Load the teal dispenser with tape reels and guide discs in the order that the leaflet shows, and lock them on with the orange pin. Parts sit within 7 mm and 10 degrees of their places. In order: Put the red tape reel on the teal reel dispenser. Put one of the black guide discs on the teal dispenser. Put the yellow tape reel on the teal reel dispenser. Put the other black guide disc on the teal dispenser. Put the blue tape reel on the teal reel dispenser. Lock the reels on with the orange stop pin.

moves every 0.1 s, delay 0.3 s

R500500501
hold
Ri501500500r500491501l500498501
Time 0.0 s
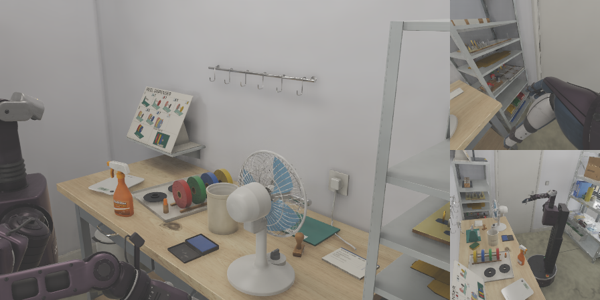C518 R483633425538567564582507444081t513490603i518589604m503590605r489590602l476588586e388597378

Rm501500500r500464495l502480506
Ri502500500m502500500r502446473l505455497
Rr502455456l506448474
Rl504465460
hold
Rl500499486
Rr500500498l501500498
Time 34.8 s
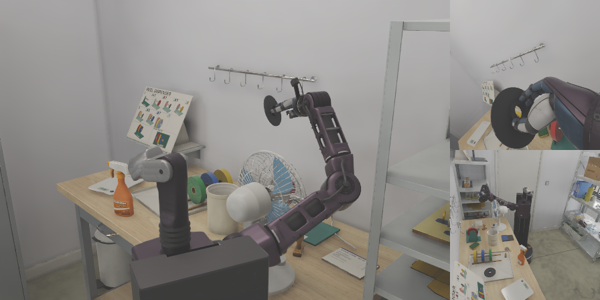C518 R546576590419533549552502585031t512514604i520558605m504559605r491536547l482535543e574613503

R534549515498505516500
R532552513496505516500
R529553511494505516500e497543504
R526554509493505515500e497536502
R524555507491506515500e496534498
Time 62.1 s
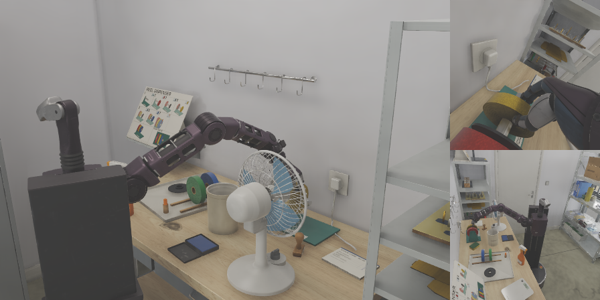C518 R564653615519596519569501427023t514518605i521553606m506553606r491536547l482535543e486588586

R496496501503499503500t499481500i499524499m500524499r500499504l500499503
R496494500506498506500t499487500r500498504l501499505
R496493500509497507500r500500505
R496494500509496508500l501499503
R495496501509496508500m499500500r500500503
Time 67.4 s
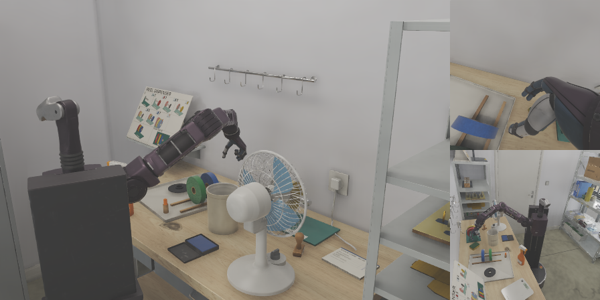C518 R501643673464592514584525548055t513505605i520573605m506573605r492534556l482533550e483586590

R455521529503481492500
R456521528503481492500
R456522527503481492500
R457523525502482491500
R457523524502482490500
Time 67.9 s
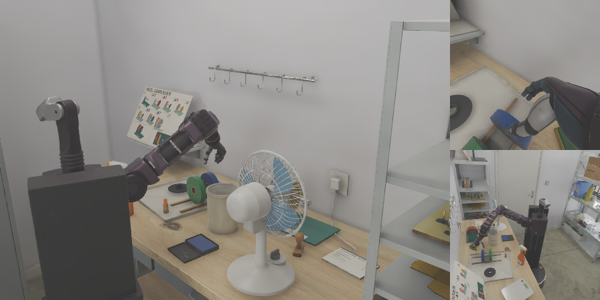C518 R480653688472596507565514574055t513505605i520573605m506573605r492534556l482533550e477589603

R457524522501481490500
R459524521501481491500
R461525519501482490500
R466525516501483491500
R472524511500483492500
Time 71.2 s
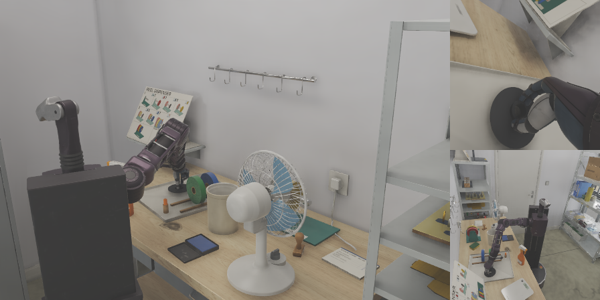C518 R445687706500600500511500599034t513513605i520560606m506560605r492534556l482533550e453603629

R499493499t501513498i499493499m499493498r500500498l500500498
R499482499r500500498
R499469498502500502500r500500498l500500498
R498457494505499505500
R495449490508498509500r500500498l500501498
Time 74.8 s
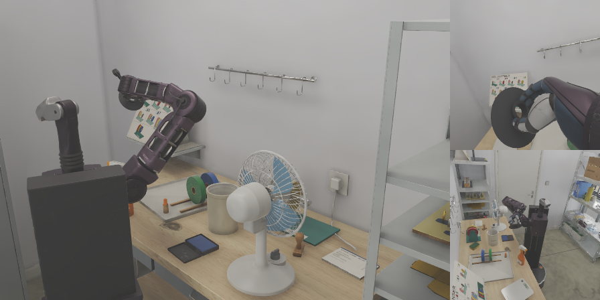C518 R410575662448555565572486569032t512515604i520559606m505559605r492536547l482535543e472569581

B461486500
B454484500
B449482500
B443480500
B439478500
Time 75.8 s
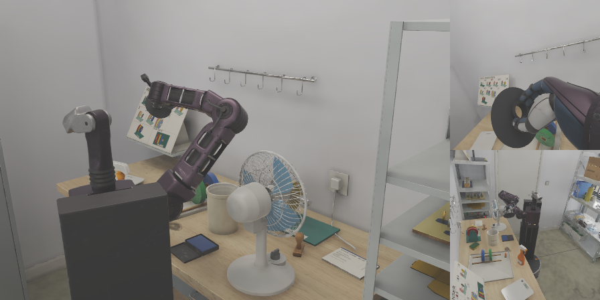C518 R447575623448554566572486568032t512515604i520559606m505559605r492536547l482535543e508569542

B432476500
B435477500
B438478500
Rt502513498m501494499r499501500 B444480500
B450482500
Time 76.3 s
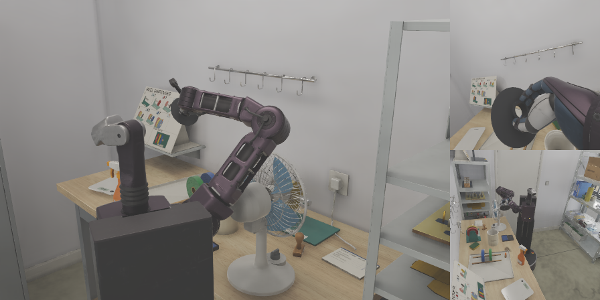C518 R473575596448554566572486568032t512515604i520559606m505559605r492536547l482535543e534569515

B455484500
B462486500
B469489500
B476492500
B484495500
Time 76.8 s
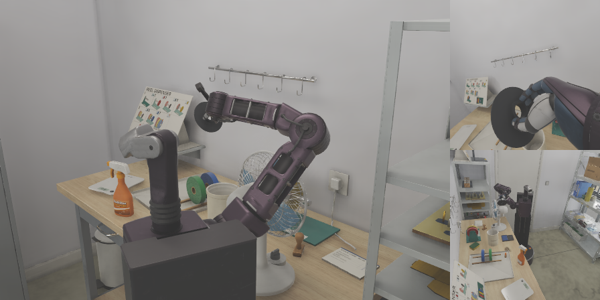C518 R492575576448554566572486568032t513515604i520559606m506559606r491536547l482535543e553569495

B493498500
hold
hold
hold
hold
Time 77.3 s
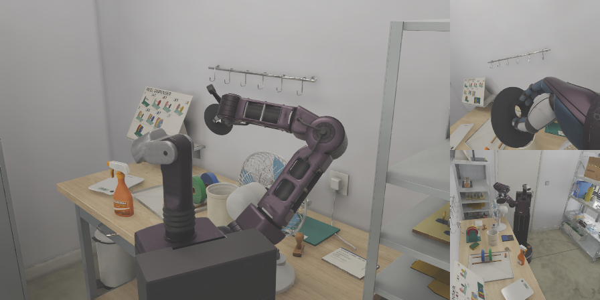C518 R497575570448554566572486568032t513515604i520559606m506559606r491536547l482535543e558569489

R506503505498500503500
R513507513495499507500
R524514525492498510500
R533518533491498510500
R538521536491498510500
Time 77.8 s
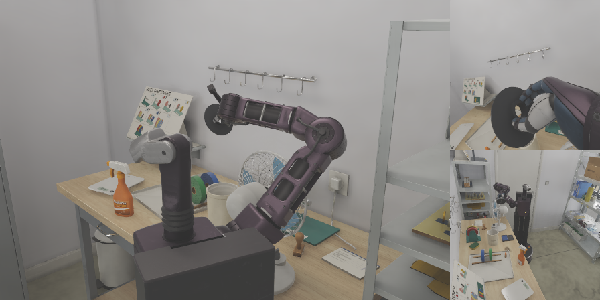C518 R499576572445554564572491569032t513515604i520559606m506559606r491536547l482535543e560571491

R540521535491498510500
R541521533491499510500
R542522532492500510500
R543523529493500511500
R544526528494501511500
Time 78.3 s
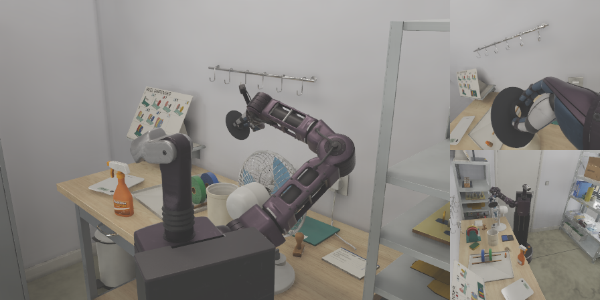C518 R517586589434553553569515571032t513515604i520560606m506559606r491536547l482535543e569585500

R545526524495502511500
R545528522495503512500
R546530518495504512500
R545532514496504512500
R544533510497505512500
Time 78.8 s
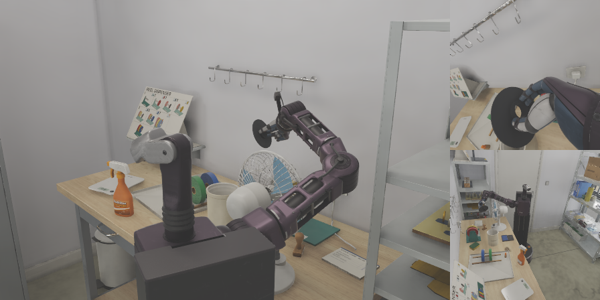C518 R539599603425545549565535568032t513515604i520560606m506559606r491536547l482535543e573599505

R544536506498506513500
R543538502499507513500
R541541499499508513500
R537543496499508512500
R534545493500508512500e499560501
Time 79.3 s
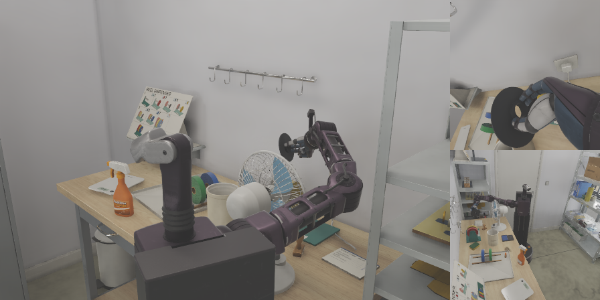C518 R561615608421530553560552560032t513515604i520560606m506559606r491536547l482535543e577615507

R531547490501508512500e496558497
R530549487500509512500
R524550486501509512500
R519551485500508511500
R511552486500507510500
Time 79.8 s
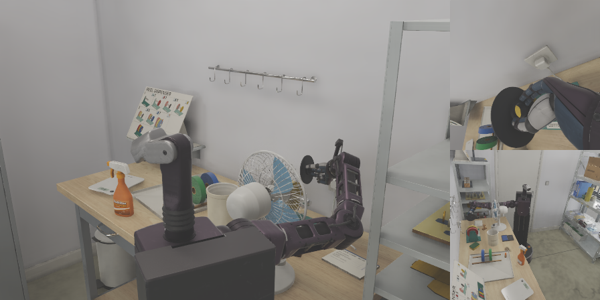C518 R579638606424514563555565552032t513515604i520560606m506559606r491536547l482535543e576643506

R504550488500506509500
R497540492500505507500
R494527495500503505500
R494513498
hold
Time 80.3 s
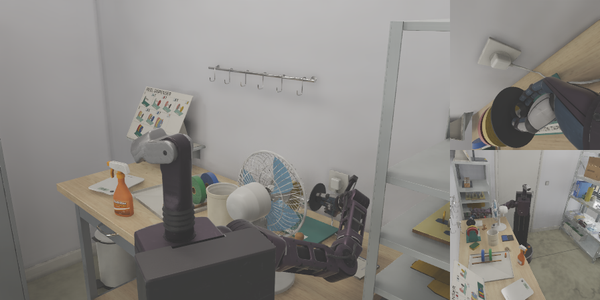C518 R585662600430501572549574546032t513515604i520560606m506559606r491536547l482535543e572662499

R498500500
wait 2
Rm499493497
hold
R498499500
hold
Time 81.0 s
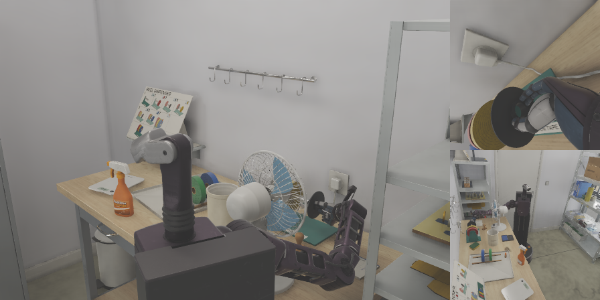C518 R583665600431500573548575545032t513515604i520560606m506559606r491536547l482535543e571665498

hold
hold
R494499505
R490499509499501500500
R488499511
R489499510
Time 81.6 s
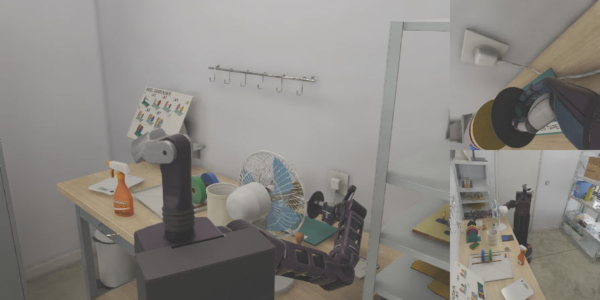C518 R583665600431500572548575545032t513515604i520559606m505559605r491536547l482535543e571665498

R487499512501500499500
R484499515t499513498m501494498
R481499519501500499500e492500515
R479499521501500499500e490500517
R479499521502500498500
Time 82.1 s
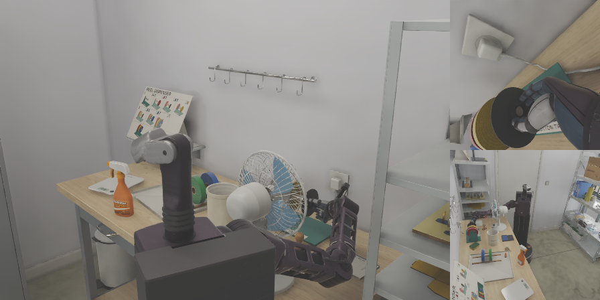C518 R577665606432501573549575545032t513515604i520559606m505559605r491536547l482535543e570664502

R482499518
R489499510t502513497
R495499504
hold
hold
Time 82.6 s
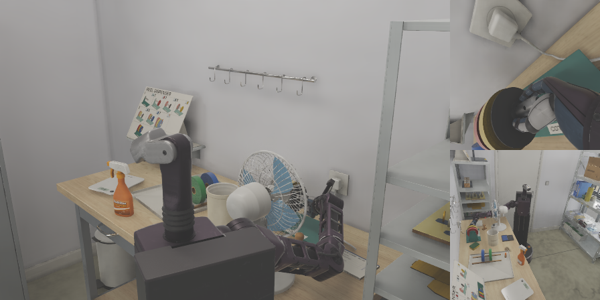C518 R568665615432501573550573546032t511515604i520559606m506559605r491536547l482535543e566663509

Rt501510499i500495499m499495499
R498499500t500503500i500498500m500498500
Rt500499500i500501500m500501500
R497499501t500497500i500504500m501503500
Rt500495500i500505500m500505500
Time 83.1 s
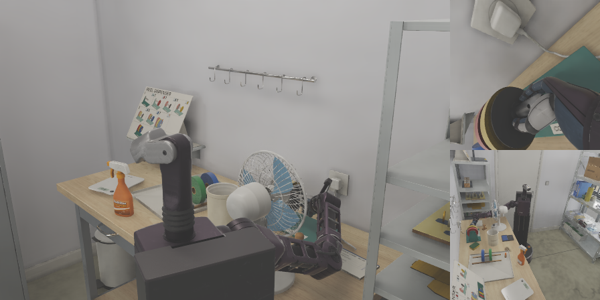C518 R568665616432501573550573546032t512515604i520559606m505560605r491536547l482535543e566663509

R498500500t501491500i500511500m500511500r500498502l500499503
R502500496t501493500m500511500r500499502
R506500491t501498500i500506499m500510499r500498505l501498505
R514499482m500503499r500499503l500500503
R521499475m499499500l500500503
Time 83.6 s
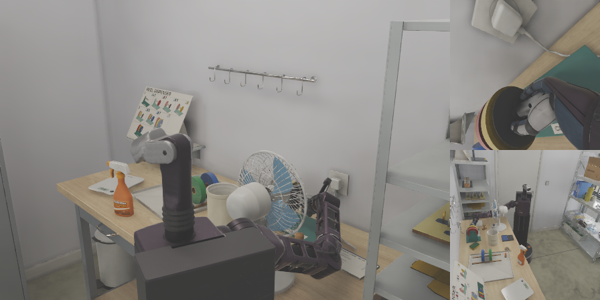C518 R568665616432500573550573546050t512507604i520569606m506570605r491535549l481534545e566663509

R529499467r500500502l500500501
R531496466500500499500l500500501
R523479479498497496500m500499500
R510460496496494493500r500500502l501500501
R495447509495492491500
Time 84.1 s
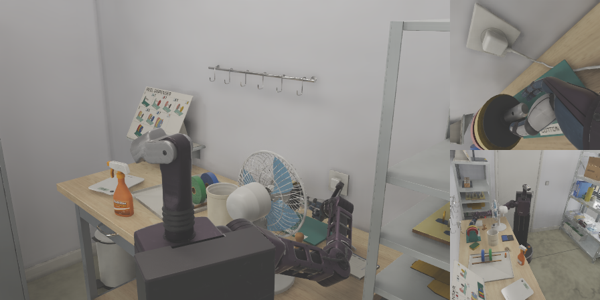C518 R579665604432501573551573546051t512508604i520571605m505572605r491534553l481534548e571664500

R484445514494492490500e509450521
R477445513494493488500r500500501
R472445510494493486500l500499501
R468447506494494485500
R465448502494494484500
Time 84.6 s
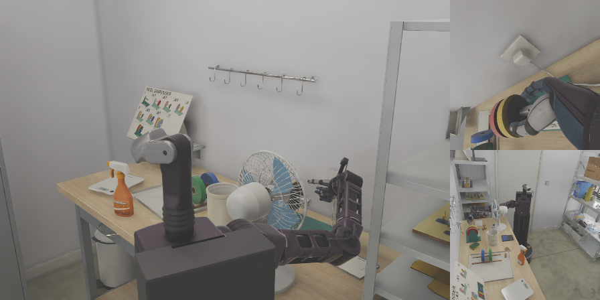C518 R577642607425517564556569547051t512508604i520571605m505571605r491534555l482534549e576643506

R461451499493495483500
R457455497493496483500
R452458496493497482500
R450461494494498481500
R449464493495501481500
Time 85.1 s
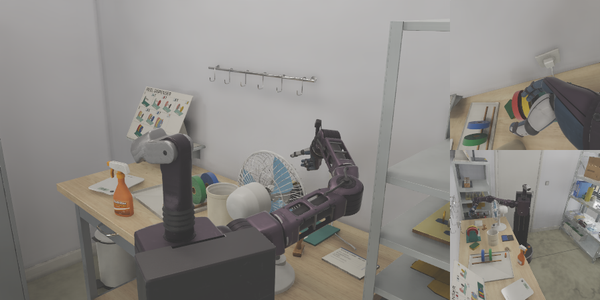C518 R560619607428544554569556545051t512508604i520571605m505571605r491534555l482533550e575606507

R450467493496504482500
R461477498498506486500
R476487503499506491500
R490495504500504496500
hold
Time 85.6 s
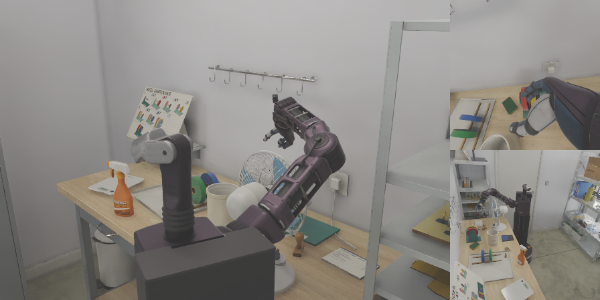C518 R538603605447567552585536539051t512508604i520571605m505571605r491534555l482533550e559580508

hold
hold
hold
hold
R499498499
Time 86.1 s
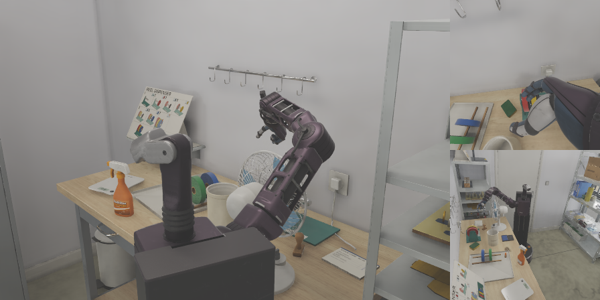C518 R536602606452569554587533536051t512508604i520571605m505571605r491534555l482533550e555578510

R499494499e503498501
R499486499e503489501
R499478499e502480501
R499474499e500476501
R499474499e500476500
R499479499e501479500
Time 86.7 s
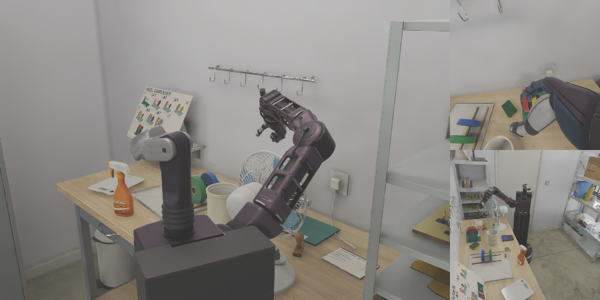C518 R536598606452569554587533536051t512508604i520571605m505571605r491534555l482533550e556574510

R499487499e501487500
hold
hold
hold
R499499499
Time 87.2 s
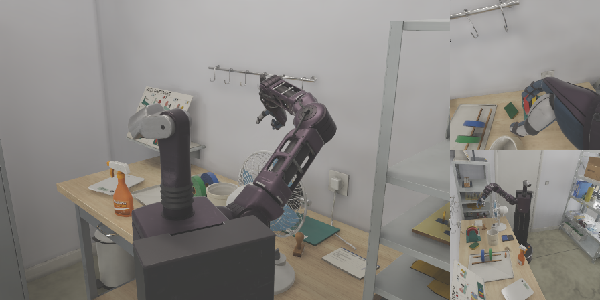C518 R535589606452569554587533536051t512508604i520571605m505571605r491534555l482533550e556565510

hold
B501500500
B506502500
B514505500
B524509500
B533511500
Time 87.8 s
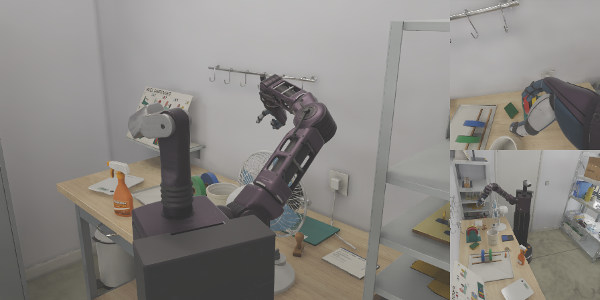C518 R536589606452569554587533536051t512508604i520571605m505571605r491534555l482533550e555565510

B541514499
B548516499
B555519499
R498500501 B560521499
B564522499
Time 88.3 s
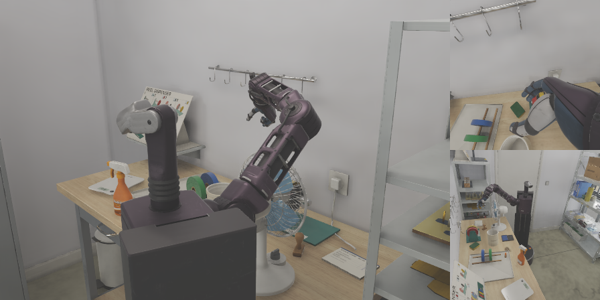C518 R524589618452569554587533536051t512508604i520571605m505571605r491534555l482533550e542565524

B565523499
B568524500
B568524499
B567523499
B563521499
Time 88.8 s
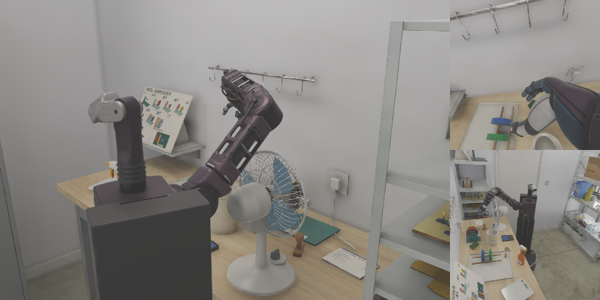C518 R502589643452569554587533535051t512508604i520571605m505571605r491534555l482533550e519565550

B559520500
B554519499
B548517499
B541514499
B534511500
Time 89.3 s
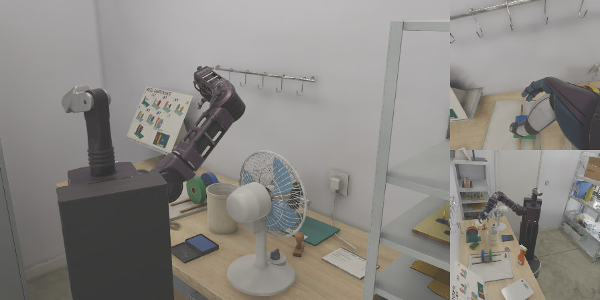C518 R478589670452569554587533535051t512508604i520571605m505571605r491534555l482533550e496565575

B525508500
B516506500
hold
hold
hold
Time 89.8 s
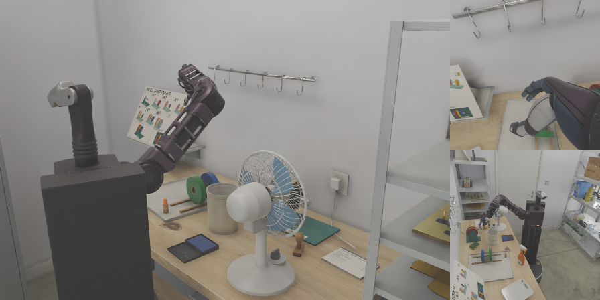C518 R465589684452569554588533535051t512508604i520571605m505571605r491534555l482533550e485565587

hold
hold
hold
hold
hold
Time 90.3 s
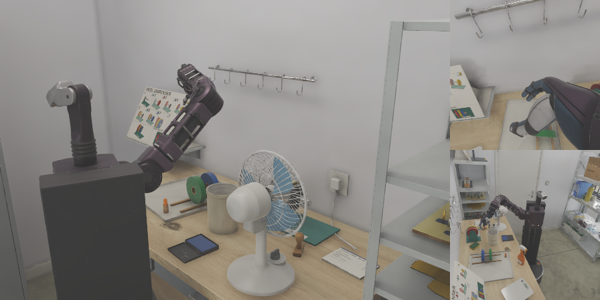C518 R465589684452569554588533535051t512508604i520571605m505571605r491534555l482533550e484565587

hold
hold
hold
R499511499500500497500
R500525499500500493500
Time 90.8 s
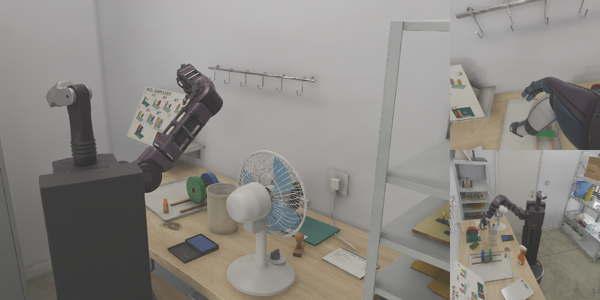C518 R465589684452569554588533535051t512508604i520571605m505571605r491534555l482533550e484565587

R502541499501500489500
R503549499502500488500
R503554497502500487500
R504554495502499487500
R507555493501498487500
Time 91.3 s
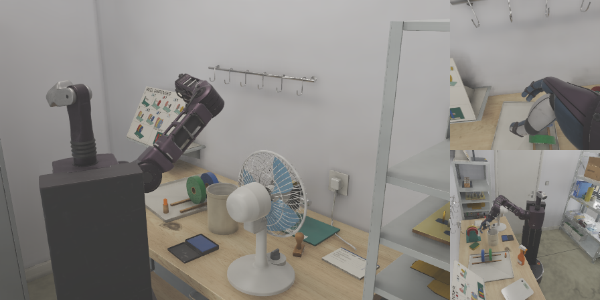C518 R466603684461574555591522535051t512508604i520571605m505571605r491534555l482533550e486567587

R510554491500497488500
R515552489498495488500
R519549486496494489500
R524546484494492491500
R528544482493490494500
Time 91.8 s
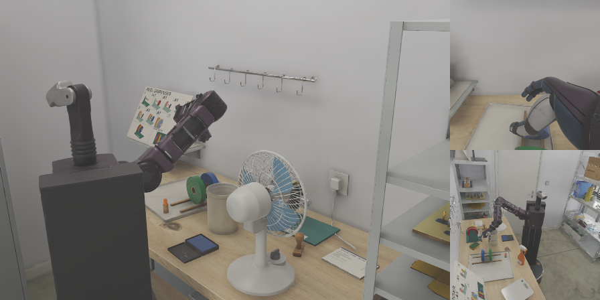C518 R471630681475580555592502539051t512508604i520571605m505571605r491534555l482533550e488572590

R530541484491488496500
R528538487490489498500
R519531493492492498500
R508523499495495498500
R501513501
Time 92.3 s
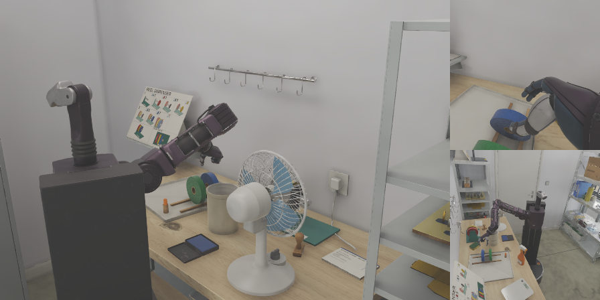C518 R485652673475588540584499555051t512508604i520571605m505571605r491534555l482533550e497582587

hold
R499500499
hold
hold
R497506502t500505500i500494500m500495500
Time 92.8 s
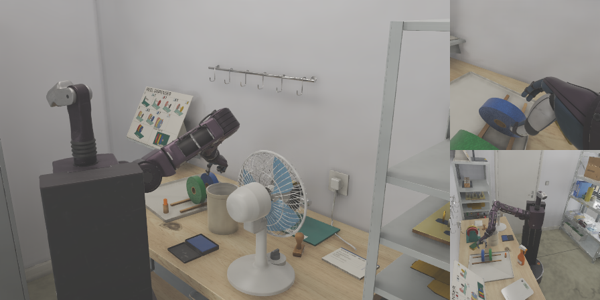C518 R487658673475590535581500559051t512508604i520571605m505571605r491534555l482533550e498585588

R495512504
R495515505t500505500m500495500
R496513505t500504500i500495500m500495500
R496511504t500504500i500495500m500495500
R496509503t500504500m500495500
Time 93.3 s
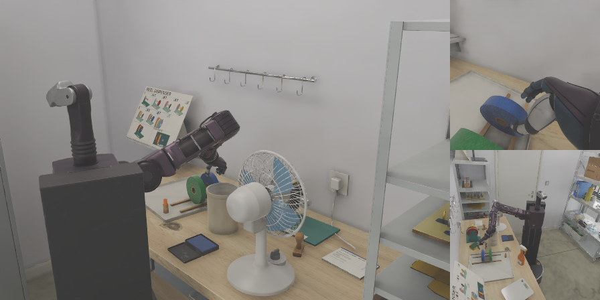C518 R486662674475590535581500559042t513512604i520566605m505567605r491534555l482533550e498588590

R497505502t500504500i500496500m500495500
Rt500504500i500496500m500495500
Rt500504500m500495500
Rt500504500i500496500m500495500
R499500499t500504500i500497500m500495500
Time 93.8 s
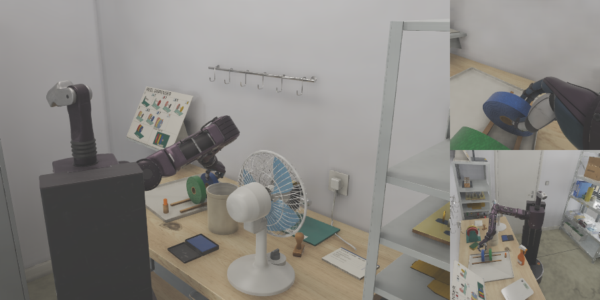C518 R485666676475590535581500558029t513517604i520559605m505559605r491534555l482533550e498592593

Rt500504500i500497500m500495500
Rt500499500i500496501m500501500
Rm500501500
Rt500506499i499500500m500497499
Rt501515497i499497498m500493498r500500498l500500498
Rt502521494i499494497m500490496l501500498
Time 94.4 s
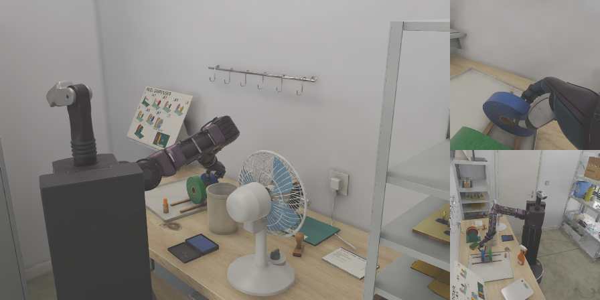C518 R485666676475590535581500559023t513519605i520555606m505555606r491534555l482533550e498592592

Ri499492497r500500497
R499497499i499491498m499489496l501501498
R499488499t501518495m499489496r500500498
R501478498r500500498l500500498
R509470492497500497500r500500498l500500498
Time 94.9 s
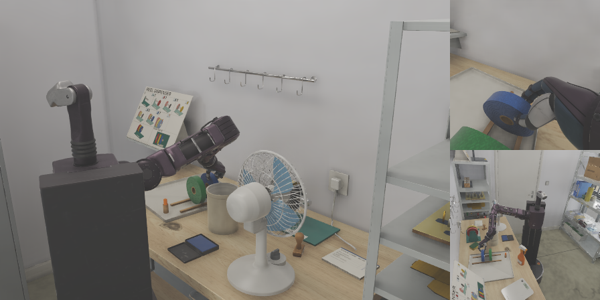C518 R485666676475590535581500559020t513522604i520555605m506555605r491534553l482533548e498592592

R520469483494500495500
R532474472491499494500m500490496r500500498l500501498
R538482464489498495500e495467477
R541487459488499497500e495470476
R541488458489500499500r500501498l500501498
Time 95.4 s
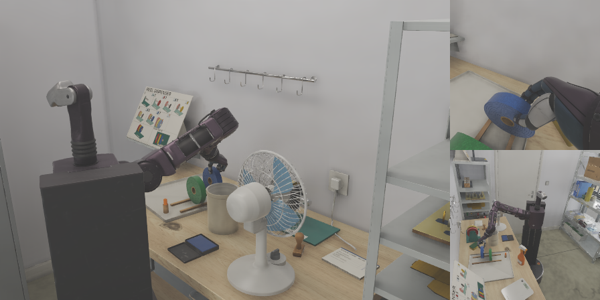C518 R490655672479593530581499559020t513522605i520554605m505554605r492534550l482533545e496580586

R540489456489501502500
R538489455489503503500
R537489453488505505500
R535488453488506506500r500501499
R534488453489508507500
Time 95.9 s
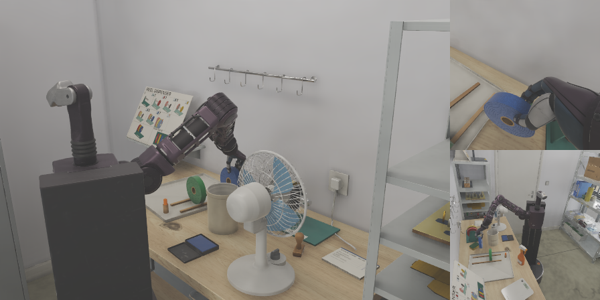C518 R511650652480597513581509559020t513522605i520554605m505554605r492535548l482535543e497569573

R534488452489510507500
R533488452489512507500
R532487453489513506500
R533487452489515506500
R532487453489516505500
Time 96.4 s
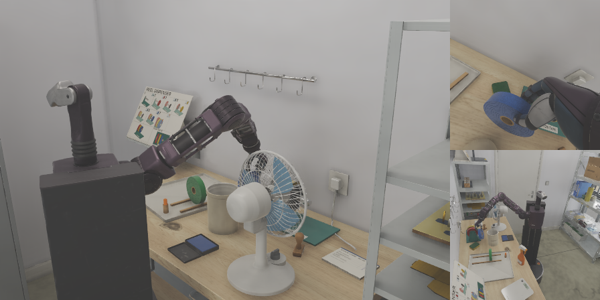C518 R529644629470596499586527544020t513522605i520554605m505554605r492535547l482535543e501570558

R532487454490518504500
R530488457491519503500
R529489460492520501500
R527491464493520499500
R525493468495520497500
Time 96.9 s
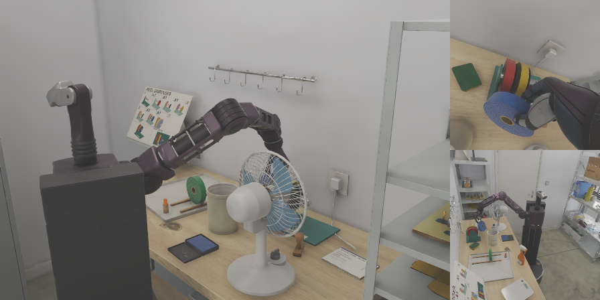C518 R545638606461592493590540515020t513522605i520554605m505554605r492535547l482535543e502570552

R523495472496520495500
R521497477497519493500
R519499482498518491500
R518502487500518489500
R516504491502518488500
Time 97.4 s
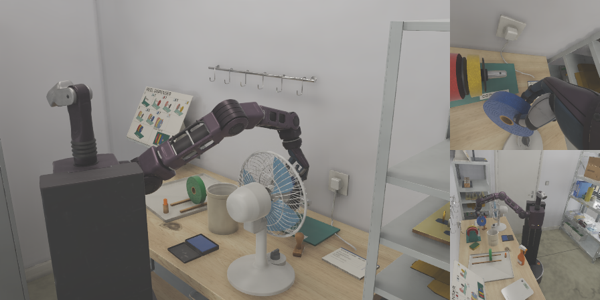C518 R559635590462592499591537480020t513522605i520554605m505554605r492535547l482535543e502571552

R515506494503517487500
R513507498503515487500
R512509502503514486500
R511511506504514486500
R510514509505514485500
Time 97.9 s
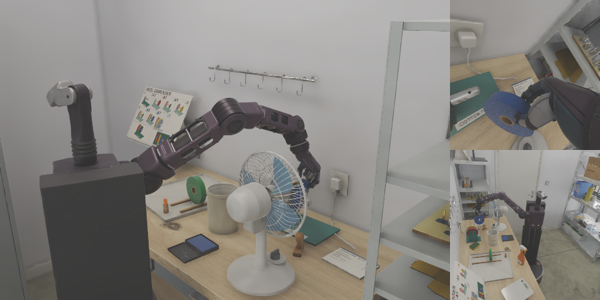C518 R569637585481598510586522454020t513522605i520554605m505554605r492535547l482535543e502570554

R510517513506513484500
R509520520505512485500
R508523525504511487500
R506522525503509490500
R504518519502507494500
